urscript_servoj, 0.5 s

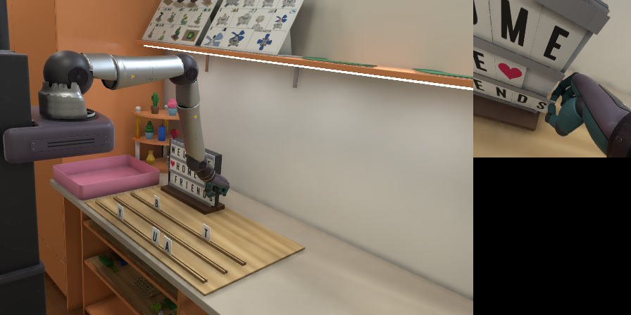R joints -4 88 8 72 3 -25 7, 665 131 81, 12 23 -97, 99 -9 10, 0, tips 18 38 106, 19 51 108, 7 45 62, -10 42 56, -22 42 51. Torso joints 963. Base. Camera -298 -1041 696, 64 71 -28, 75 -65 8
servoj([-0.0623, 1.5287, 0.1460, 1.2646, 0.0493, -0.4278, 0.1176])
rq_move(255)
set_thumb([0.018, 0.038, 0.106])
set_index([0.019, 0.051, 0.108])
set_middle([0.007, 0.045, 0.062])
set_ring([-0.010, 0.042, 0.056])
set_little([-0.022, 0.042, 0.051])
set_torso([0.963])
set_base([0.000, 0.000, 0.0000])

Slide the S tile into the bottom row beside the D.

servoj([-0.0924, 1.5290, 0.1368, 1.2593, 0.0843, -0.4271, 0.1128])
set_thumb([0.020, 0.050, 0.099])
set_index([0.021, 0.040, 0.100])
set_ring([-0.011, 0.042, 0.056])
set_base([0.000, 0.000, -0.0001])
